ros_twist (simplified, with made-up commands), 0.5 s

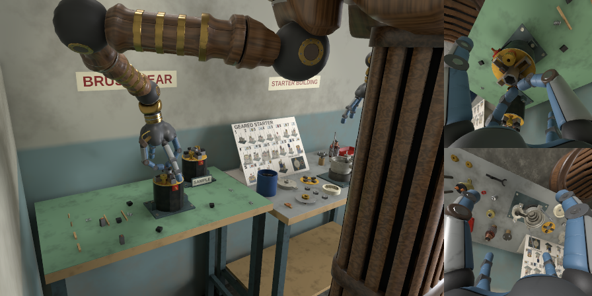R 390 -636 1060, 0 0 -100, 44 90 0, 195, tips 0 -110 179, 109 0 179, 0 109 179, -109 0 179. L 580 333 950, -3 -18 -98, 5 98 -19, 5, tips 0 12 163, 121 0 174, 0 -13 164, -132 0 169. Base. Camera -393 791 1373, 77 -56 -31, -58 -81 3

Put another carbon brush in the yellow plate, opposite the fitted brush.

right_twist: {linear: {x: 0.000, y: 0.000, z: 0.000}, angular: {x: 0.00, y: 0.00, z: 0.00}}
right_gripper: {position: 0.195}
right_thumb: {thumb_x: 0.000, thumb_y: 0.000, thumb_z: 0.000}
right_index: {index_x: 0.000, index_y: 0.000, index_z: 0.000}
right_middle: {middle_x: 0.000, middle_y: 0.000, middle_z: 0.000}
right_ring: {ring_x: 0.000, ring_y: 0.000, ring_z: 0.000}
left_twist: {linear: {x: -0.002, y: -0.002, z: -0.010}, angular: {x: -0.08, y: 0.01, z: 0.00}}
left_gripper: {position: 0.000}
left_thumb: {thumb_x: 0.000, thumb_y: 0.000, thumb_z: 0.000}
left_index: {index_x: 0.000, index_y: 0.000, index_z: 0.000}
left_middle: {middle_x: 0.000, middle_y: 0.000, middle_z: 0.000}
left_ring: {ring_x: 0.000, ring_y: 0.000, ring_z: 0.000}
cmd_vel: {linear: {x: 0.000, y: 0.000}, angular: {z: 0.000}}
